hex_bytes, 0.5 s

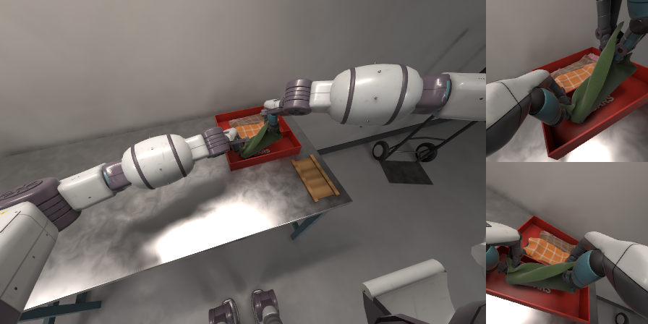R 114 516 548, 0 100 2, -20 -2 98, 0, tips 21 53 151, 28 70 155, 6 66 153. L -15 614 505, 33 94 7, 14 2 -99, 0, tips 14 -54 151, 32 -63 154, 4 -70 155. Base. Head -14 54. Camera 673, 0 81 58, 100 0 0

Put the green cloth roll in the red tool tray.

754807914800800800FFF8008008008008008008008008008038028077E47347F9FFF800800800800800800800800800800800800800800
